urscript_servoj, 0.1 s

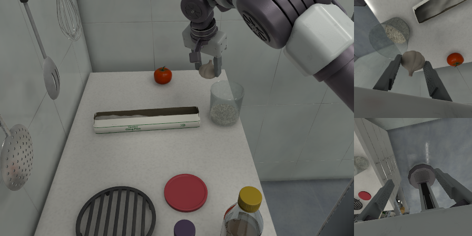R joints 151 -15 -146 72 -21 75 -164, 510 53 275, 0 0 -100, 0 -100 0, 104. L joints -44 143 17 67 -40 52 85, 615 435 147, 22 -20 -95, 67 74 1, 54. Torso joints 562. Camera -95 617 594, 75 -10 -65, -13 -99 0
servoj([2.6353, -0.2542, -2.5446, 1.2564, -0.3698, 1.3128, -2.8637]) # right
rq_move(0) # right
servoj([-0.7686, 2.4973, 0.3011, 1.1722, -0.7008, 0.9017, 1.4768]) # left
rq_move(123) # left
set_torso([0.562])

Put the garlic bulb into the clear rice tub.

servoj([-0.7054, 2.5587, 0.2921, 1.3147, -0.7843, 0.8544, 1.5270]) # left
rq_move(132) # left
